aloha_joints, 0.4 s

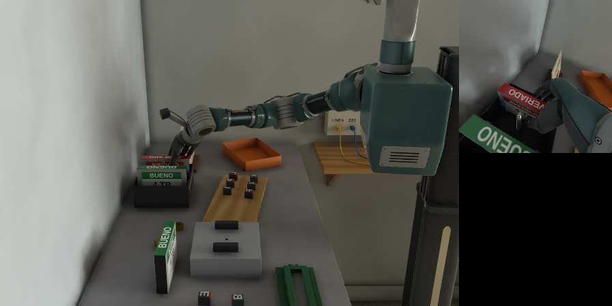R joints 58 37 -61 91 20 -98 125, 659 -221 95, 41 9 -91, 22 -98 0, 38, tips 15 20 125, 21 73 126, 4 73 125, -12 74 122, -28 76 109. Torso joints 655. Base. Camera 273 1168 690, 13 -92 -37, -99 -14 -1
[1.009, 0.640, -1.070, 1.587, 0.352, -1.714, 2.187, 0.40, 0.015, 0.020, 0.125, 0.021, 0.073, 0.126, 0.004, 0.073, 0.125, -0.012, 0.074, 0.122, -0.028, 0.076, 0.109, 0.655, 0.000, 0.000, 0.000]

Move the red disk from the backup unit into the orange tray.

[1.009, 0.640, -1.070, 1.587, 0.352, -1.714, 2.186, 0.26, 0.015, 0.028, 0.125, 0.021, 0.065, 0.126, 0.004, 0.067, 0.125, -0.012, 0.067, 0.122, -0.028, 0.070, 0.109, 0.655, 0.000, 0.000, 0.000]
